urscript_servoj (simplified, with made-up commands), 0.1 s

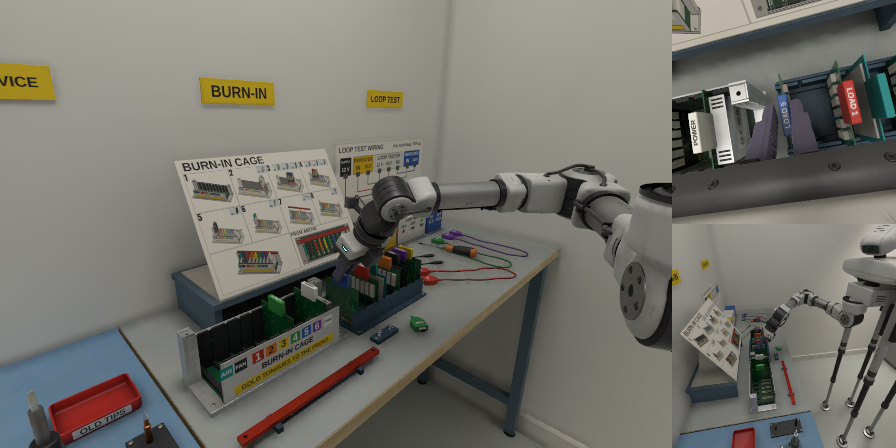R joints 68 95 -88 123 -114 71 61, 767 -45 980, 56 -1 -83, -2 -100 0, 15. Torso joints 656. Base. Camera 272 482 1311, 67 -68 -29, -71 -70 1
servoj([1.1818, 1.6568, -1.5354, 2.1458, -1.9946, 1.2427, 1.0723])
rq_move(220)
set_torso([0.656])
set_base([0.000, 0.000, 0.0000])

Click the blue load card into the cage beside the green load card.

servoj([1.1801, 1.6484, -1.5480, 2.1489, -2.0115, 1.2387, 1.0789])
